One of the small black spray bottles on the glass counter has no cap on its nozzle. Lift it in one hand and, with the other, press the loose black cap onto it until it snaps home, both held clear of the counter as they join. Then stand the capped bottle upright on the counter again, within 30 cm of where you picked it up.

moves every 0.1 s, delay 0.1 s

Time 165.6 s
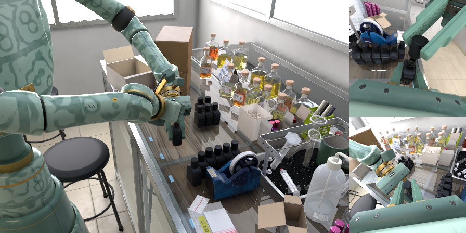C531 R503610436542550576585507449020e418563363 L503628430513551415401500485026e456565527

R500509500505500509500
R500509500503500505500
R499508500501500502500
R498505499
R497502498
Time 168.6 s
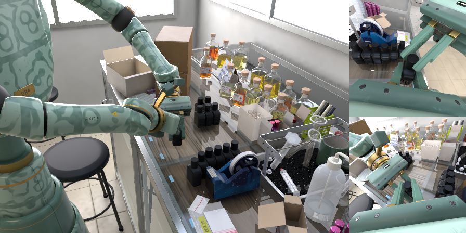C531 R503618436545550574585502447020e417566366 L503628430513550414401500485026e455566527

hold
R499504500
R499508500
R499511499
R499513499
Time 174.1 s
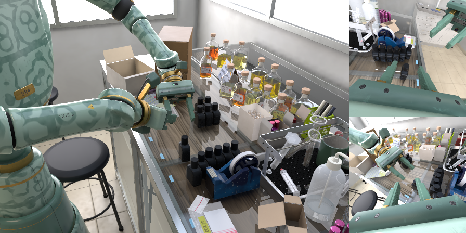C531 R495606423545550574585502448040e412562344 L508619440520549415403500477054e454558535

hold
hold
hold
hold
hold
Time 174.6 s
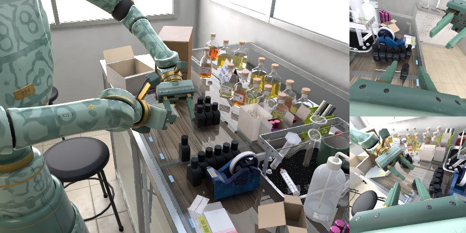C531 R495606423545550574585502448040e412562344 L508619440520549415403500477054e454558535

done
